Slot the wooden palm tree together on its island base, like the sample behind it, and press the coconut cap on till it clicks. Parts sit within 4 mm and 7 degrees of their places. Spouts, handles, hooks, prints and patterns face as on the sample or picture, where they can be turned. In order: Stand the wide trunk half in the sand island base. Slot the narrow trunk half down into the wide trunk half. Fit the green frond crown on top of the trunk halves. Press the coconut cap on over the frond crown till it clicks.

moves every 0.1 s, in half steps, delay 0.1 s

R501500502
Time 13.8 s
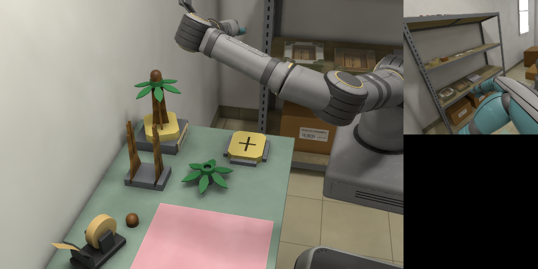C536 R509614512476552582596498529081t513490603i518589604m503590605e564617437

B500503501
B501511502
B502522504
B502533506
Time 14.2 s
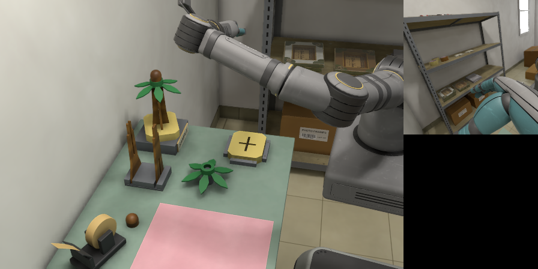C536 R507614508476552582596498529081t513490603i518589604m503590605e563617433

B503543508
B504551510
B504558512
B504564513
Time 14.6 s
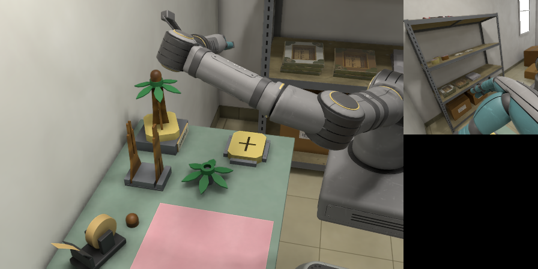C536 R497615486474552581595498532081t513490603i518589604m503590605e555617412

B504568513
B505569513
B505569513
B504567513
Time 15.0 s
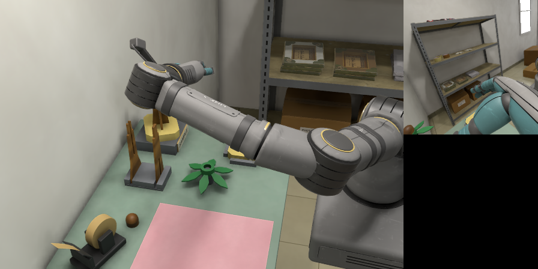C536 R485615454471552580593498536081t513490603i518589604m503590605e546617383

B504563512
R501498504 B504557511
B504550510
B503542508
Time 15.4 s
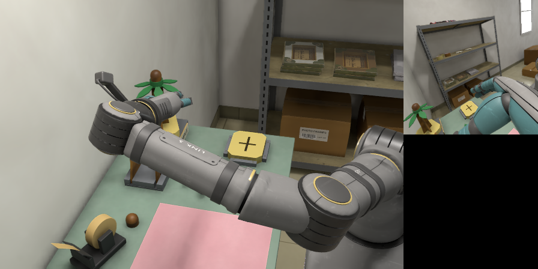C536 R475615427468552579592498539081t513490603i518589604m503590605e538617359

B502532506
B501521504
B501509502
hold
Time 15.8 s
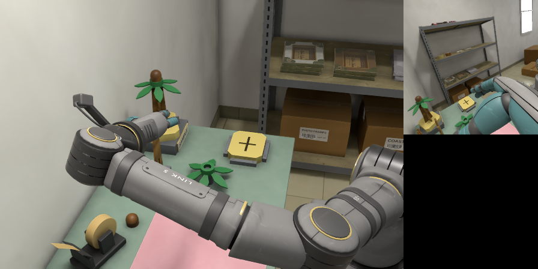C536 R472614416467552579592498540081t513490603i518589604m503590605e536617348

hold
hold
hold
hold
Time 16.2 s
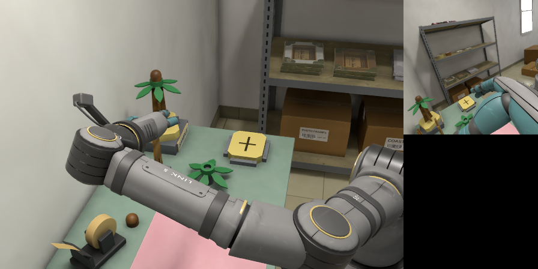C536 R472614417467552579592498540081t513490603i518589604m503590605e536617349

hold
R497506516501492496500t500501501i500499501m500498500
R492512532500482489500t500507501i500493501m500493500
R485524560501464478500t500511501i500488501m500488500
R481530579502450470500t500514501i500490500m500488500
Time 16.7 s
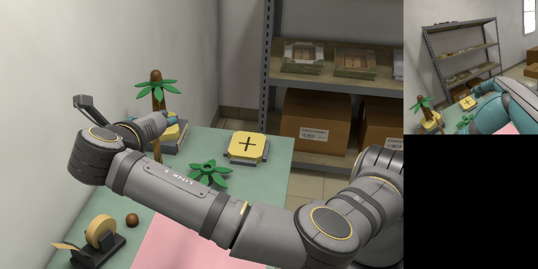C536 R471616421463554576588494547073t513496604i518581607m503583605e537617348

R478536590504436463500t500512500i500494499m500488500
R477536593504428458500t500511500i500493499m500488500
R477536593504424456500t500512500i500490500m500488500
R478534590504424456500t500506500i500489500m500493500
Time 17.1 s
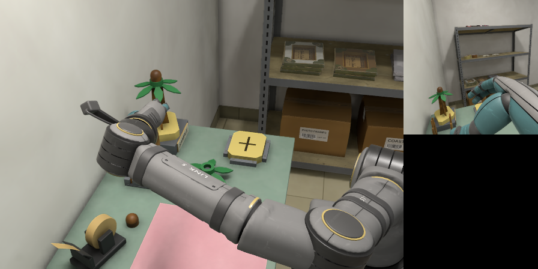C536 R467621433452561563566478572049t513509605i518572606m503569605e541613346

R477532586504422456500t500504500i500496500m500495500
R478532582504422456500t500503500i500495500m500496500
R478532582503422454500t500503500
R478532582503422454500t500503499i500496499
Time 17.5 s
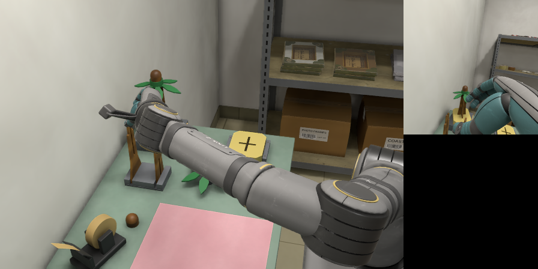C536 R463628447446575539518464592034t513516605i518562606m504561605e543599352

R477532580503422454500t501512498i500491498m500496499
R476530578504424456500t500501500i500499500m500501500
R479522567503434465500i500502500m500501500
R482514557503444473500i500504501
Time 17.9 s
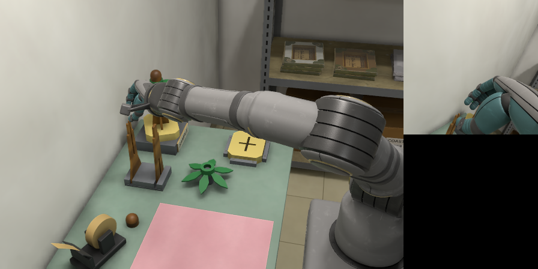C536 R459635459455587520471465589028t513520604i518559605m503561605e545580377

R483510548503454478500
R484508544502458480500
R485510541502460480500
R487508541502460480500
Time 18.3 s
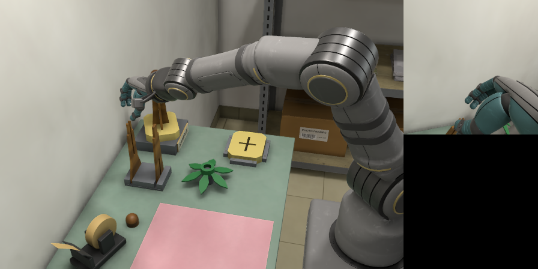C536 R457638466463592511446470579031t513518604i518561606m503561605e549574399

R486510539502462480500e515506598
R487512541502460480500e506516589
R482528546501450472500e492532600
R477542557503438465500e481554617
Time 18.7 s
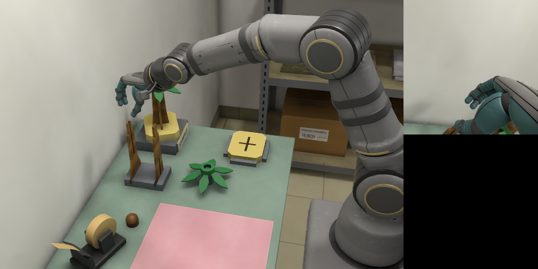C536 R455641472474596505427477564031t513518604i518561606m503561605e550576414

R476554564502432463500
R476560565502432463500
R483558555502442470500
R489550540502456476500
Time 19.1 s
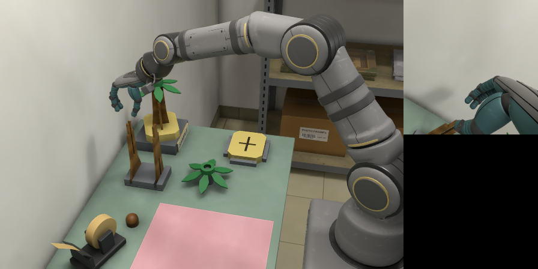C536 R452650481494600500406494533031t513518604i518561606m503561605e543589432

R493532523502472487500
hold
R499506504
hold
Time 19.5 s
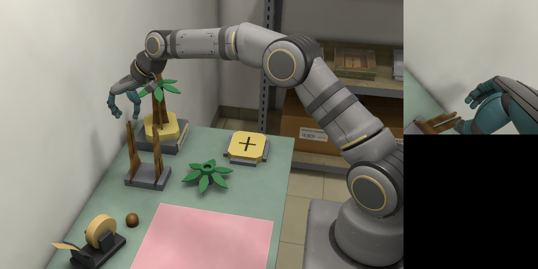C536 R451654484500600500402500521031t513518604i518561606m503561605e540596437

hold
hold
R500512500t500506500i500494500m500495500
R502526499
R502548499i500494500m500495500
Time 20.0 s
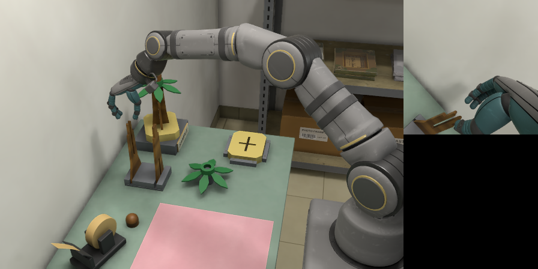C536 R451656484500600500402499521023t513522605i518557606m504557605e540596437

R502562499t500504500i500494500m500495500
R502572499t500504500i500494500m500495500
R502576499t500504500i500494500m500495500
R500568500t500504500i500493500m500495500
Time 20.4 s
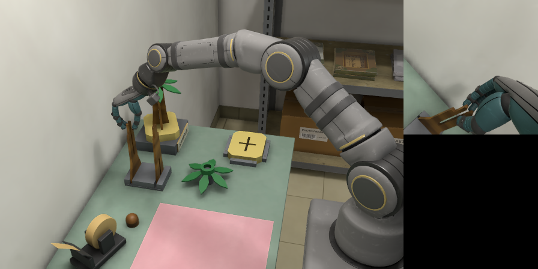C536 R451666484500600500402500521012t513526605i518550606m504552605e540599439

R499558498t500504500i500493500m500495500
R499544498t500505500i500493499m500495500
R500534500t500505500m500495500
R500522500t499500500i500498499m500495500
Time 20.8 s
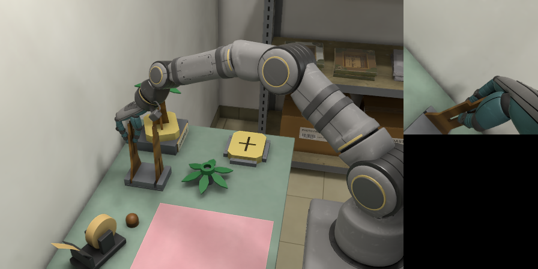C536 R451674484499600500402499521003t513529605i518544606m504546605e539602440

Rt500504499i500496499m500500499
hold
Rm500502500
Rm500501500
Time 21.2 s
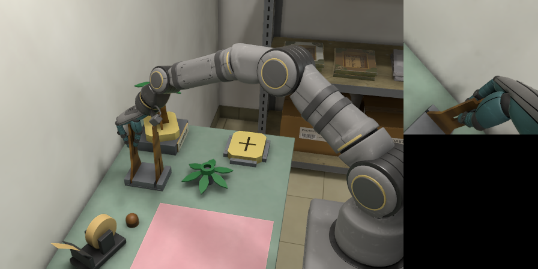C536 R451676484499600500402499521003t513529605i518544606m504545605e539603440

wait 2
R500490500
R500474500
R500452500
R503430501
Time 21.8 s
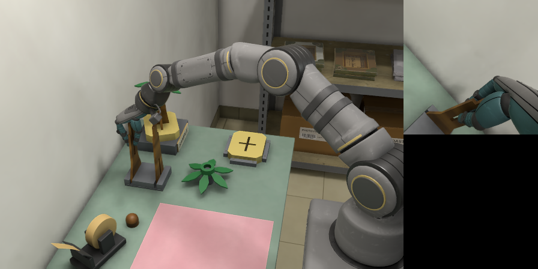C536 R451672484500600500402500521003t513529605i518543606m503546605e539601440

R505404502
R508380506
R519360512
R534356520
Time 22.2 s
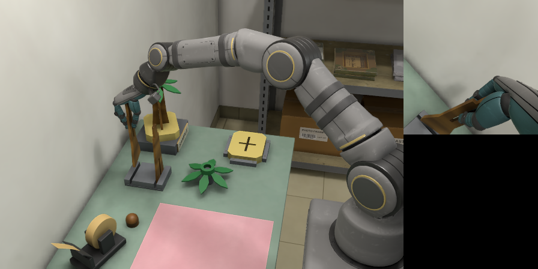C536 R452656485499600500402499521003t512529605i518543606m503546605e541596437

R564374537
R590404551
R615452562
R629496565499498498500
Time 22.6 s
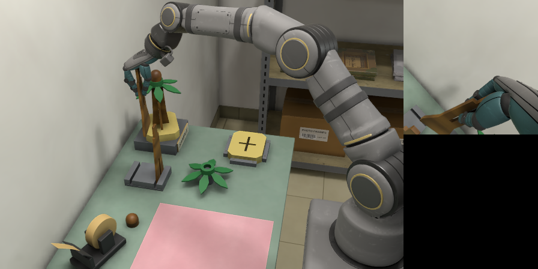C536 R465639492499600501402499521003t512529605i518543606m503546605e549589437

R636528563
R640544555
R644550547
R645550540
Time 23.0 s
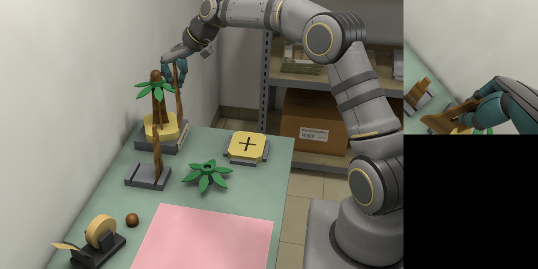C536 R487644502500600500402500520003t512529605i518543606m503546605e561585439

R648550535
R649550533
R648552531
R641556529t502504499
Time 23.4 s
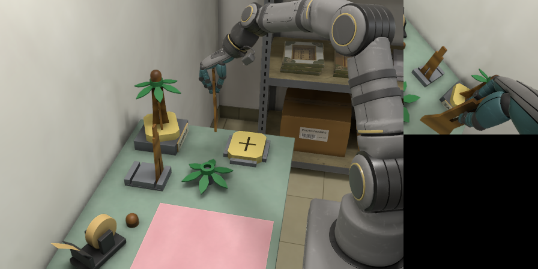C536 R511652507500600500402500520003t512529605i518543606m503546605e573583439

R619570524
R591580517
R555578511
R527564503
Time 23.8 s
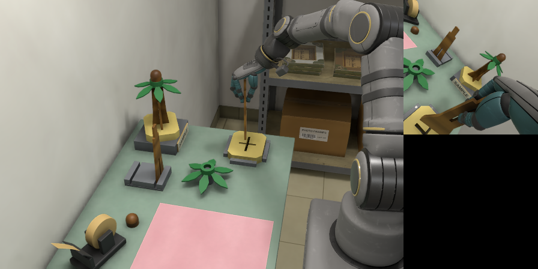C536 R528666511500600500402500520003t513529605i518543606m503546605e580585442

R509540501
hold
R500508500499502498500
hold
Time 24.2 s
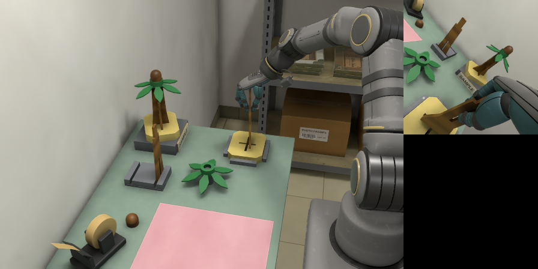C536 R529669511500600500402500520003t513529605i518543606m503546605e580587444

hold
R498498501500500500500
hold
R497498499501504502500
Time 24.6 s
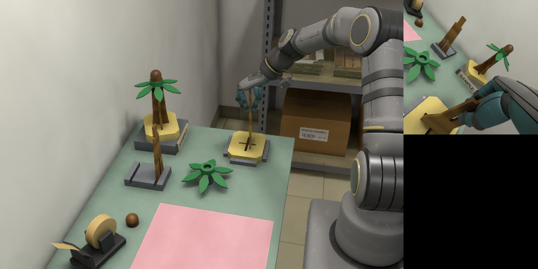C536 R529669511500600500402501521003t513529605i518543606m503546605e580587444

R496500499501510502500
R496500499503516503500
R494500502503520503500
R496500501503520503500
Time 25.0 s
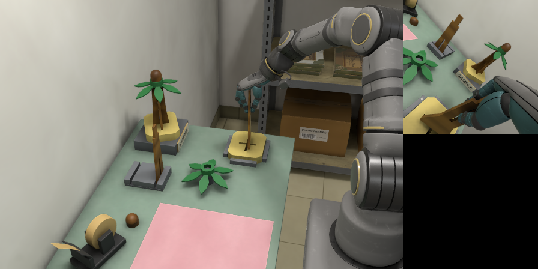C536 R529669511499600501404499528003t513529605i518543606m503546605e580586442

R496500501503516503500
hold
R498502501501506502500
hold
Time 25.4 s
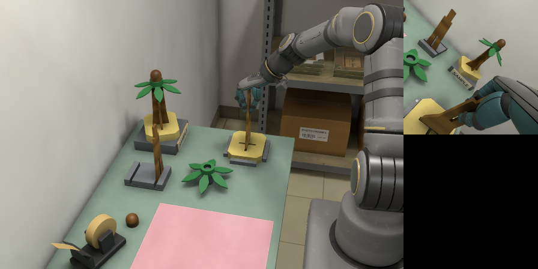C536 R528670511498600502406497535003t513529605i518543606m503546605e581585441

R498504501
hold
hold
hold
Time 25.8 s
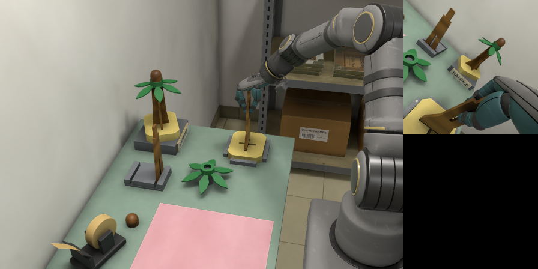C536 R528670511497600502406497535003t513529605i518543606m503546605e581585441

R499502498
R499506498
R500510500
R498512501
R498514501
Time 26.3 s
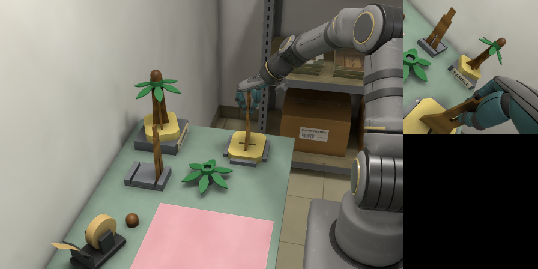C536 R528671511497600502406497535003t513529605i518543606m503546605e581585442

R497518499
R499522498
R500524500
hold
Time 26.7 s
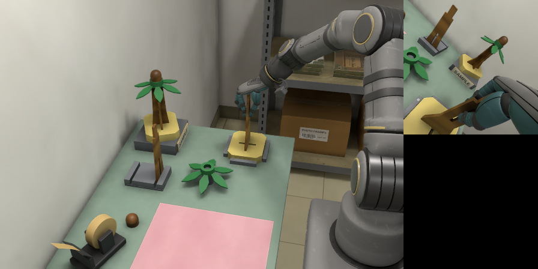C536 R528674511497600502406497535003t513530605i518543606m503546605e581586443

R498512501
hold
hold
hold
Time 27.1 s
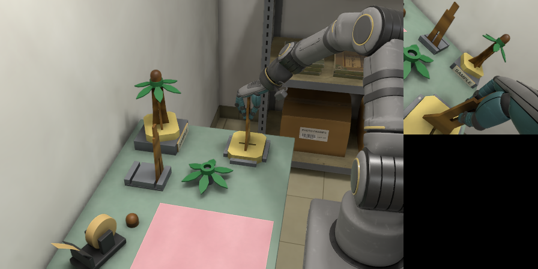C536 R528675511497600502406497535003t513530605i518543606m503546605e581587444

R500512500t502508497i499495498m500498499
R500518500t502512496i499492497m500497499
R500524500t502512496
R500528500
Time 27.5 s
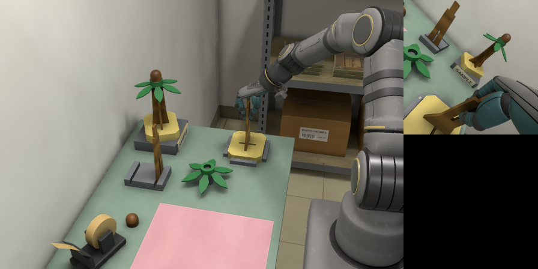C536 R528676511497600502406496535000t513531604i519543606m503545605e581588444

hold
Rt501510497i498492497
R497524499
hold
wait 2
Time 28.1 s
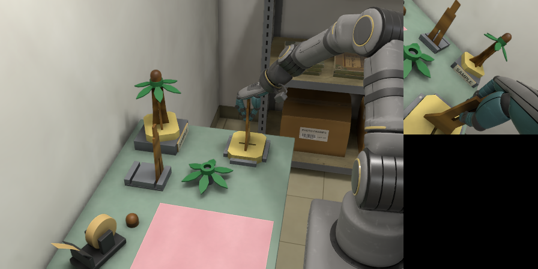C536 R528677511497600502406497535000t512531604i517542606m503545604e581588444

R500514500t501505499i500496499m500499500
R500508500t501500500i500501500m501500500
R500504500t500499500m500501500
R498500501t500499500i500502501m500502500
Rt500498500i500503501m499503500
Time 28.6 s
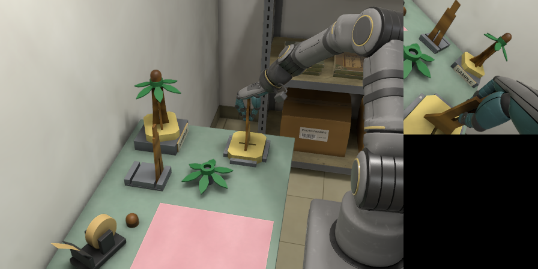C536 R528676511497600502406497535003t512529605i518543606m504546605e581588444

R498498501t500498500i500505501m500503500
R500486500t501491499i500514499m500508500
R500468500t501487499i500518499m500513500
R500444500t500483500i500519499m500517501
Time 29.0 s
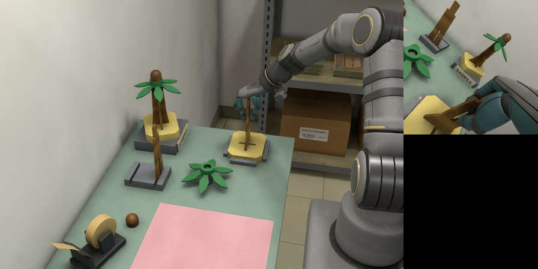C536 R528675511497600502406497535021t513521604i518554606m503555605e581587443

R497428499t500482500i500519499m500518500
R497416499t500485500i500515499m500515500
R497414499500502500500t500492500
R490410497500510500500t500498500i500504500
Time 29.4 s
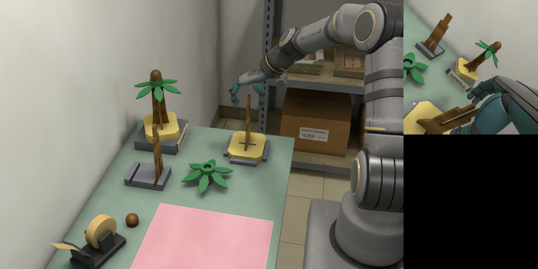C536 R528662511497600502406497535059t512503604i518574605m503574605e580582438

R477414489503524501500
R443434469503546501500
R411462451505564502500
R398482444505570502500
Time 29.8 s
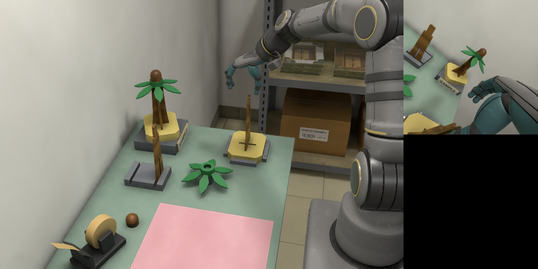C536 R519651506498600504419496558060t512503604i518576605m503575605e575575428

R403492447506568504500
R411494452506564504500
R417494455506560506500
R417494457506558506500
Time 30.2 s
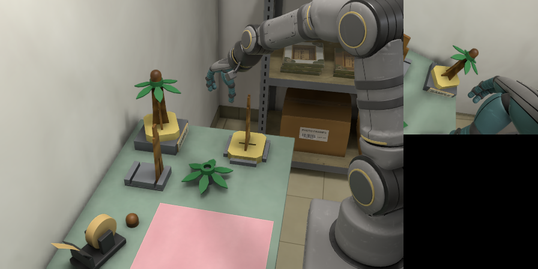C536 R505650499499600508444493582060t512503604i518576605m503575605e564572418

R417494457506560506500
R408494454506568504500
R397492449508578504500e401534454
R385490443510586505500
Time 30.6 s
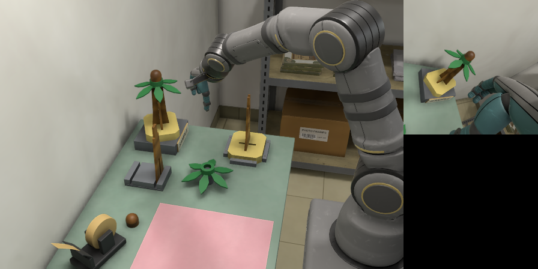C536 R493650492500600509473491596060t512503604i518576605m503575605e551574410

R379492438511588507500
R378500436511584507500
R390512441508574506500
R423528455505558502500
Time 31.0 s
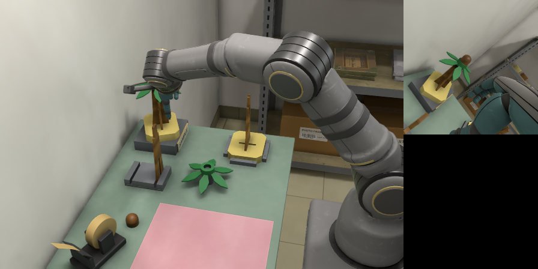C536 R474649483502599515519485597060t512503604i518576605m503575605e532587406

R456536471503538501500
R483528487501520502500
R494516496
hold
